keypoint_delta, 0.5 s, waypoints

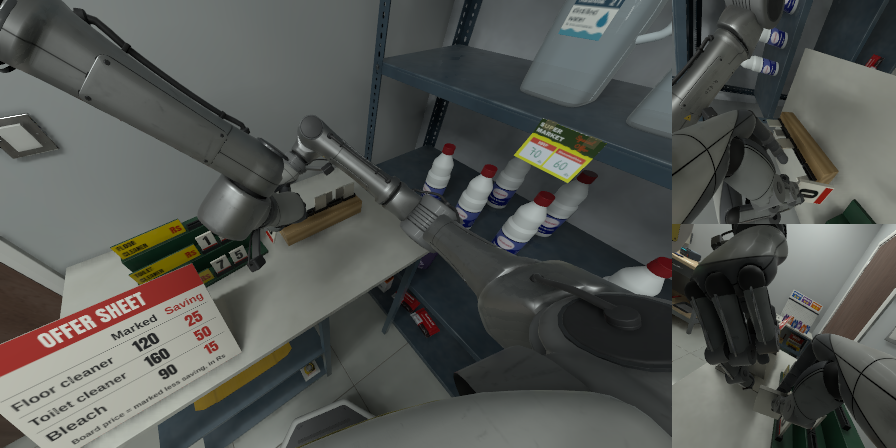R -169 453 431, -18 93 -30, -79 -32 -52, 0, tips 17 40 134, 18 55 135, 7 49 68, -12 47 60. L -131 422 393, -40 80 46, -83 -10 -55, 15, tips 15 -29 135, 16 -74 135, 6 -47 80, -11 -44 71. Base. Camera 657, 0 73 68, 100 0 0

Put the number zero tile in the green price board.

R501500501500500500500500500t504528487i505473485m500500500r500499500 L499538532478490481454494471t502491500i501509500m500500500r500500500 B500500500
